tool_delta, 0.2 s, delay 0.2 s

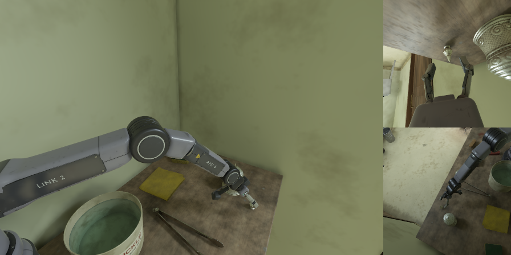R 211 526 481, 52 82 24, -42 0 91, 55. Camera 1478, 0 44 90, 100 0 0

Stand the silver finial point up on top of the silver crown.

R502502546500500500500
